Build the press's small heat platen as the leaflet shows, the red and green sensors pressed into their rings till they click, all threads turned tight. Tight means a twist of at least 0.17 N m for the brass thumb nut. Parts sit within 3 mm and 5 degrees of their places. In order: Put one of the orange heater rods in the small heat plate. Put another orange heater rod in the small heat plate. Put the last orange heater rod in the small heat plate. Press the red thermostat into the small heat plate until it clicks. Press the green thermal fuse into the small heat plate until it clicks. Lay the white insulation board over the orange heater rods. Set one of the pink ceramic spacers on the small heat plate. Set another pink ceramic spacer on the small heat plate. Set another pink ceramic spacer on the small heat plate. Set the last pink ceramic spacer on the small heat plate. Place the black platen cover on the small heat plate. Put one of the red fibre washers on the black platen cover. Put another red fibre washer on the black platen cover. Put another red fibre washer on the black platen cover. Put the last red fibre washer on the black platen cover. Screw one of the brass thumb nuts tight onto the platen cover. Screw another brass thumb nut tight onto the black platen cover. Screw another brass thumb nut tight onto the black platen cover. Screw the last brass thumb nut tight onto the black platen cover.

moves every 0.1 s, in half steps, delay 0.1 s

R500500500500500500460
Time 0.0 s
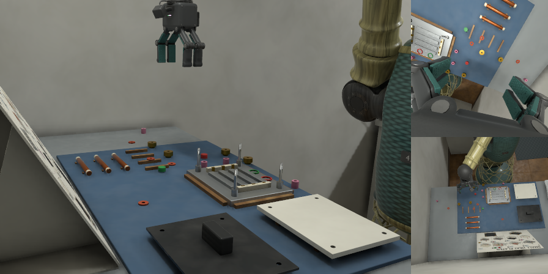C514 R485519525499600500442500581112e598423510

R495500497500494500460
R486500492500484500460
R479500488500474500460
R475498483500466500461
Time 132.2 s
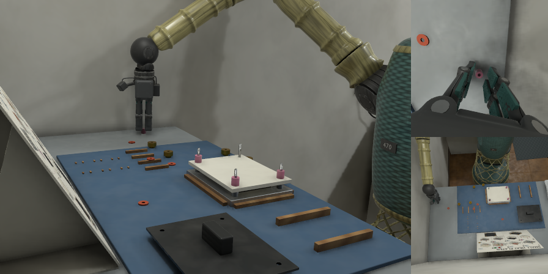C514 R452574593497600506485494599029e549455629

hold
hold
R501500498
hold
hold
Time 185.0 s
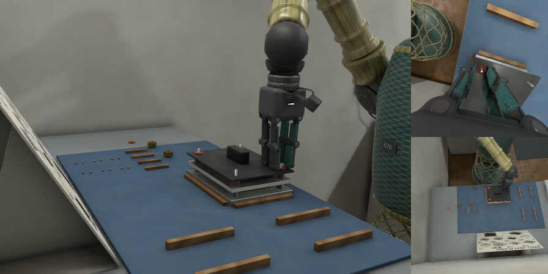C514 R541560466500600500412500452025e564438564

hold
hold
hold
hold
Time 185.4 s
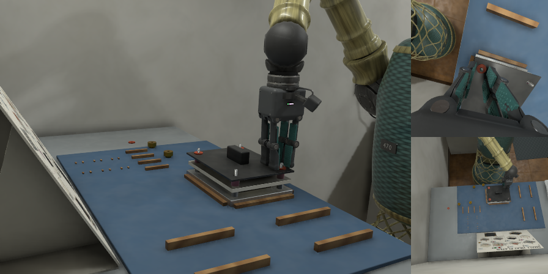C514 R541560466500600500412500452025e568436562

R500482500
R500462500
R502444501
R500440500500500500520
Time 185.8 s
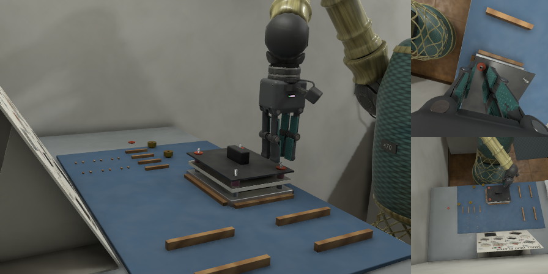C514 R541556466500600500412500452025e569435564

R498450499
R500466500
R502484501
hold
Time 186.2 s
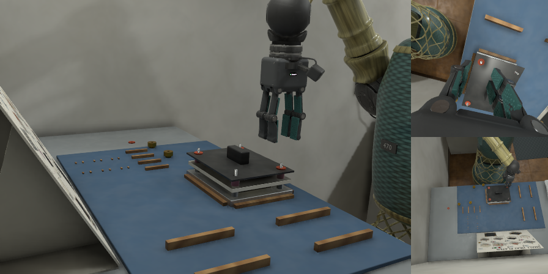C514 R541546466500600500412500452045e571432568

hold
hold
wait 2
R496500500
R477498508e496502502
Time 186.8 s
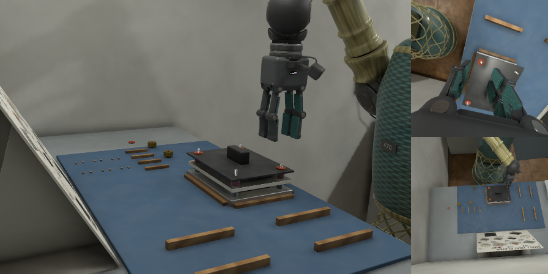C514 R541545466500600500412500452045e572432568

R445498524498500499500e489504515
R406496543e477510528
R370498566496502500500e467514541
R342502592e461518552
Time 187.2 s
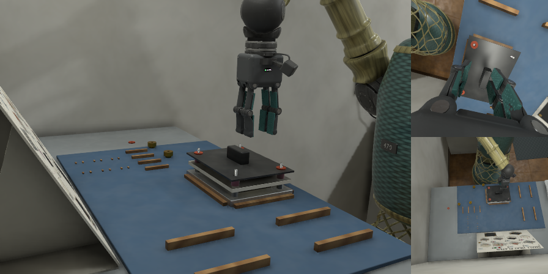C514 R526545473500600499412500452045e569433571

R329508619497500501500e457524559
R318514645e457528563
R321522667e459530564
R334528682e461530565
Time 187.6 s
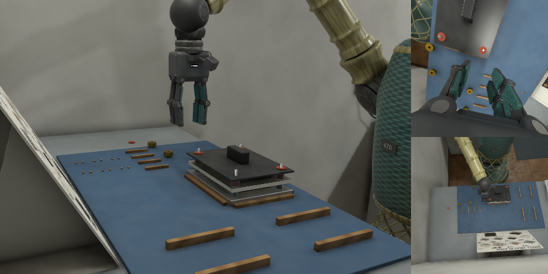C514 R488547500501600496412499452045e559438584

R352532690e466530564
R378532686503500502500e472528558
R406530665505500503500e478524547
R432524636505500503500e485518535
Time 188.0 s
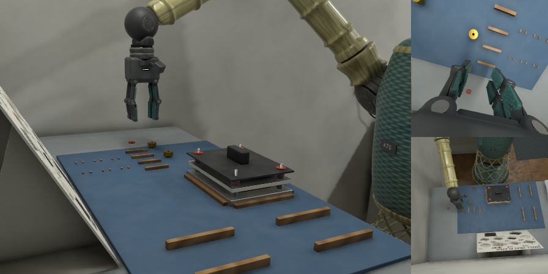C514 R458554540501600497412500452045e551446598

R456518597505500503500e490514522
R476510553e494506510
R493502517
R500498500
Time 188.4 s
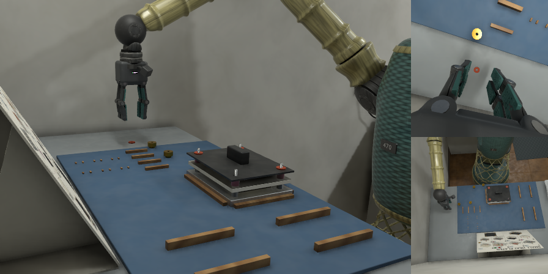C514 R449557558500600499412500452045e548449605

hold
hold
hold
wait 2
R502528501500500500482
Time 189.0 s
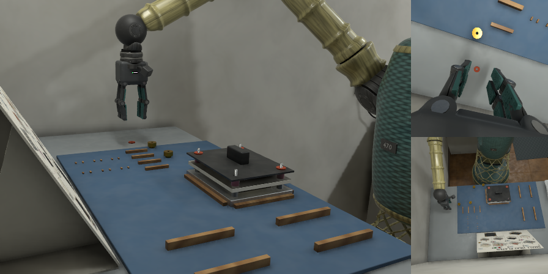C514 R449557558500600500412500452045e548449605

R502558504
R502572504501500498500
R503564502
R502548501
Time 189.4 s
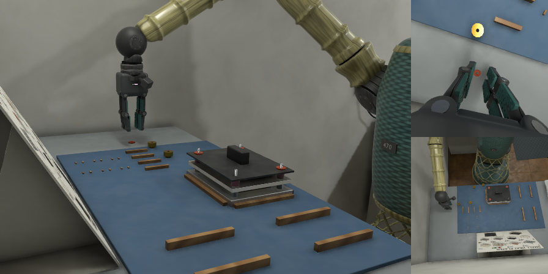C514 R449568559500600500412500452027e545452604

R502534501
R500524500
R500518500
R503510499
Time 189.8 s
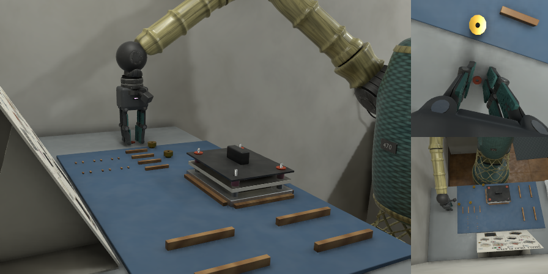C514 R449576559500600500412500452027e542455603

hold
hold
R500504500500500500489
hold
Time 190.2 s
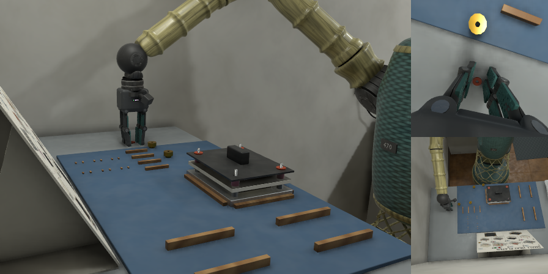C514 R450577559500600500412500452027e542456603

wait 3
R503504499501500498497
hold
hold
R503474499
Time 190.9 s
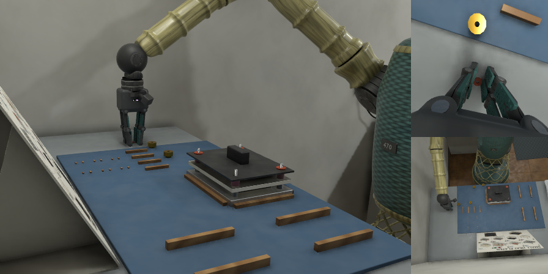C514 R449577559500600500412500452019e542456603

R504442498
R509412484
R518406469
R533422445
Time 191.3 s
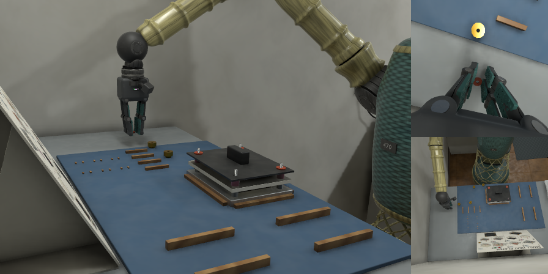C514 R450569559500600500412500452019e546451603

R546448427
R553472415
R554490409
R556498410
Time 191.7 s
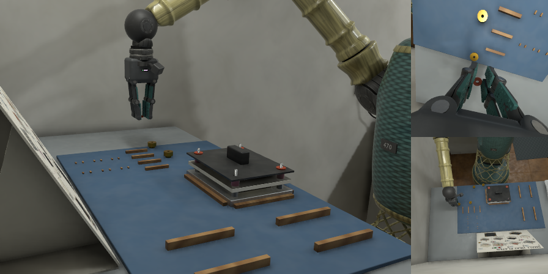C514 R458554546500600500412500452019e553443597

R557500408
R557500408
R557498408
R557498408
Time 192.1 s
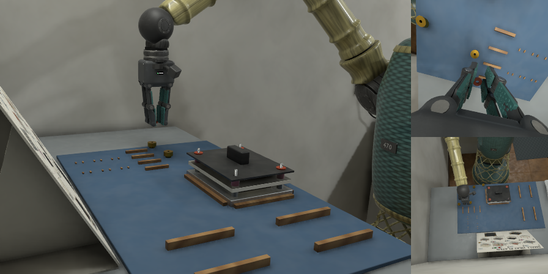C514 R472554523500600501412500452019e558439585

R556498410
R557500408
R557500408
R557500408
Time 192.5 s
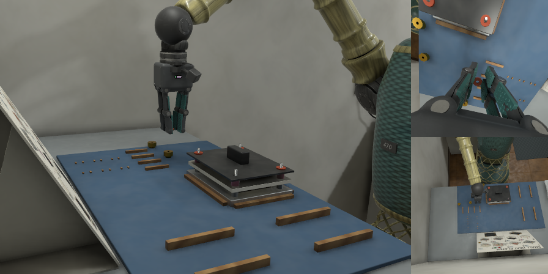C514 R483553506500600501412500452019e563437572

R557500408
R557500408
R556500410
R557500408e529502438
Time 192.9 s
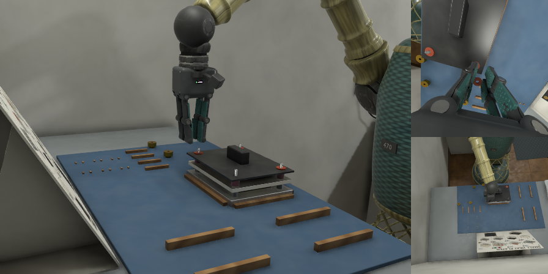C514 R497553483500600501412500453019e568436560

R556500410e530504436
R557498408
R556498410
R555500412
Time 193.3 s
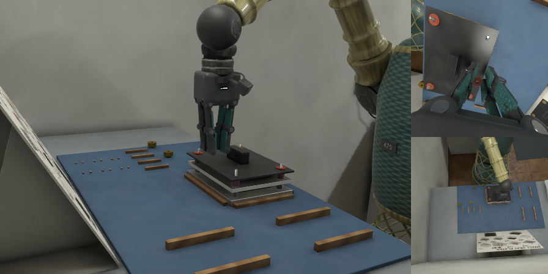C514 R508554466500600501412500452019e574437546

R552502417e511516456
R540500433e494516478
R529500454e492512486
R515498478e497506494
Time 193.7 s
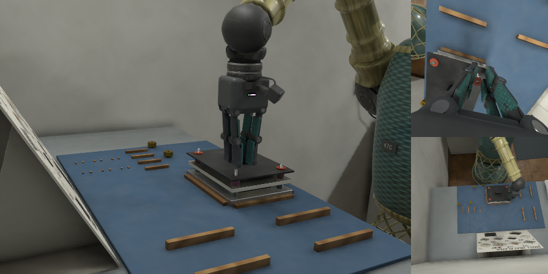C514 R520554446500600501412500452019e577440536

R506500494
R500500500
hold
hold
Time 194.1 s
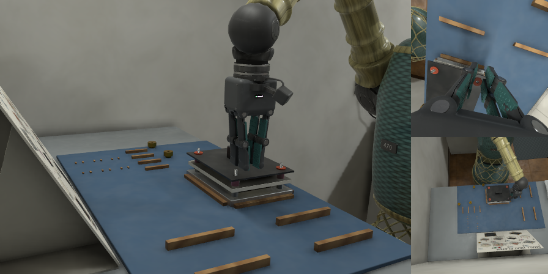C514 R522554443500600500412500452019e577441535

hold
hold
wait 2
R494506510
R489514519
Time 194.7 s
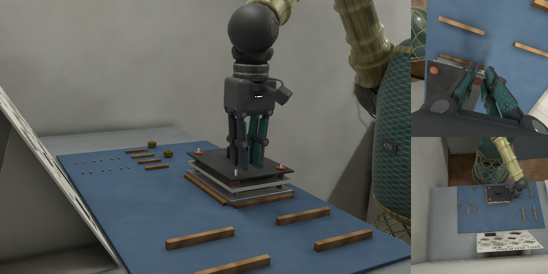C514 R522554443500600500412500452019e577441535

R490516517
R494514510
R497512505
R499512502
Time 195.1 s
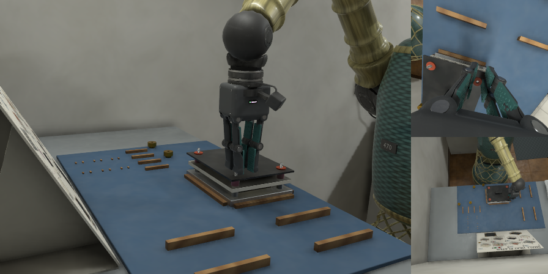C514 R520557446500600500412500452019e575442536

hold
R500502500
hold
hold
hold
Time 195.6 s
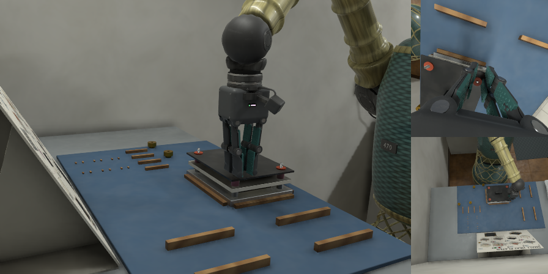C514 R520558446500600500412500452019e574442536

R500504500
R500508500
R500510500
R503510499
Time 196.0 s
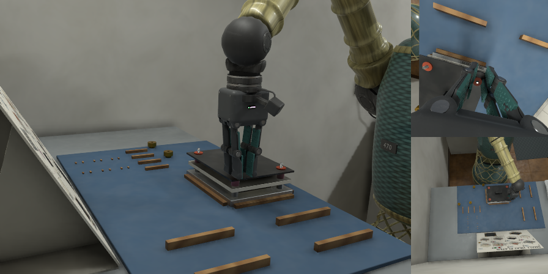C514 R520559446500600500412500452019e574442536

hold
hold
hold
R500500500500500500507
hold
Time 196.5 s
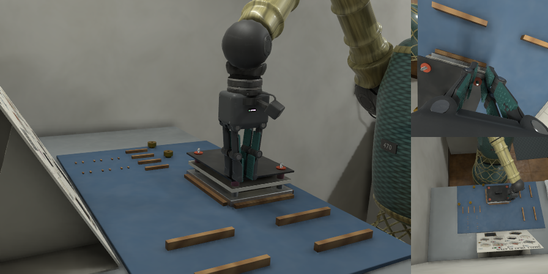C514 R520560446500600500412500452019e574443535

hold
hold
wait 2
R499470506
R499444518
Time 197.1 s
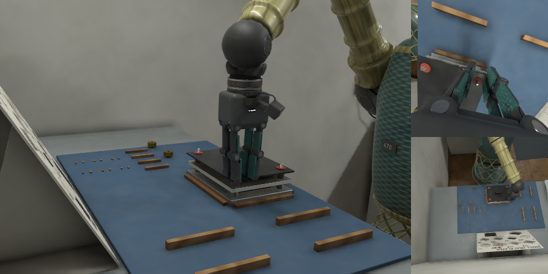C514 R520561446500600500412500452026e574443535

R498446552
R495468585500500500524
R493486604
R496494608
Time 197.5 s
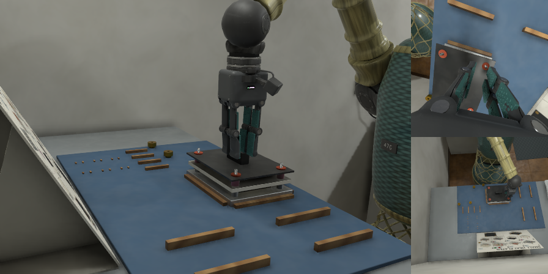C514 R519551457500600500412500452029e576436546

R497498606
R494500607
R494500607
R494500607
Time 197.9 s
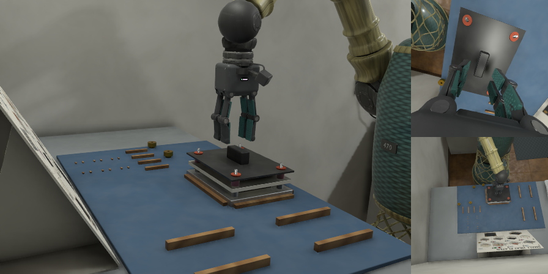C514 R518550480500600500412500452050e577429564

R496498608e516480573
R494500607
R495498605
R495500605
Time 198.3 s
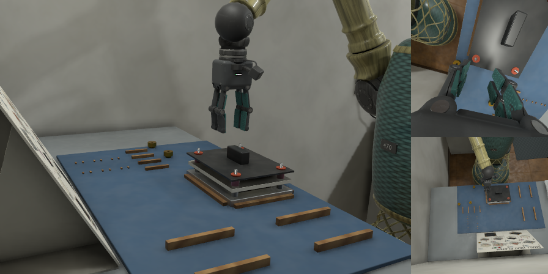C514 R517550504500600499412500452050e580425581

R495500605
R495502598
R496512567
R498524536
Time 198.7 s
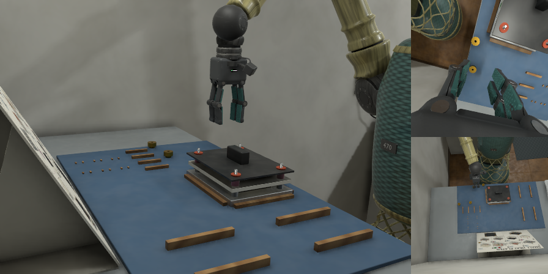C514 R516551527500600499412500452050e583423598

R499518511
R499506502
hold
hold
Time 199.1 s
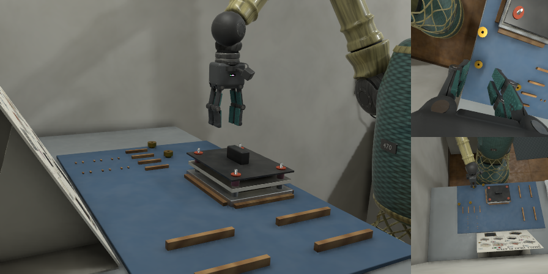C514 R516554532500600500412500452050e582424600

hold
hold
hold
R503524499499500502486
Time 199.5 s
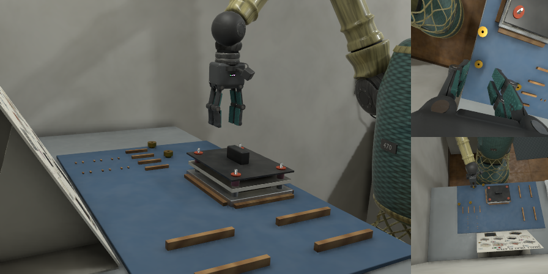C514 R515554532500600500412500452050e582424600

R504548500
R504560500
R505558499
R504550498
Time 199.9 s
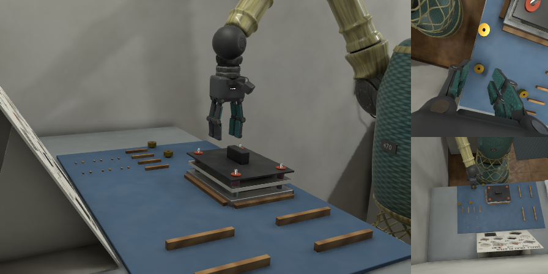C514 R516564532500600500412500452045e578426597

R501542498
R500532500
R502522501
R502510501
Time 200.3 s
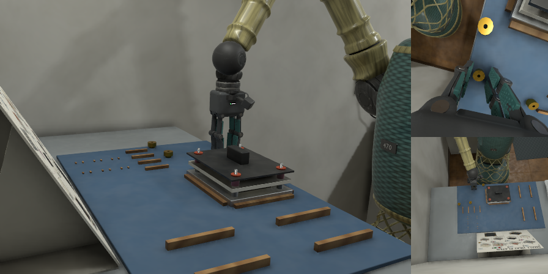C514 R516573532500600500412500452036e573428593

hold
R500500500
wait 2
R500500500500500500481
hold
